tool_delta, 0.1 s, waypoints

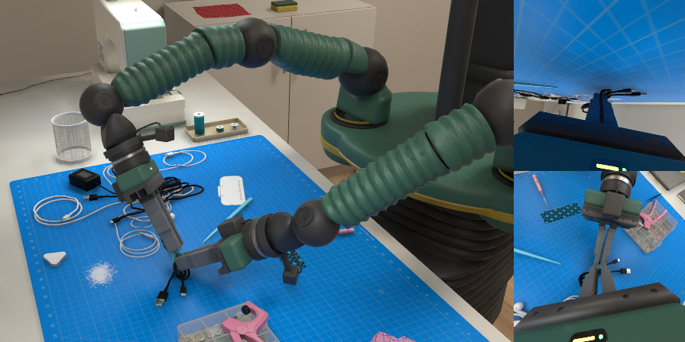R -141 617 901, 44 84 -31, -4 -33 -94, 11. L -121 647 889, -81 50 31, -42 -13 -90, 4. Camera 675, 0 47 88, 100 0 0

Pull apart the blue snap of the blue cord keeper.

R500501500500500500495 L504501500501502500501
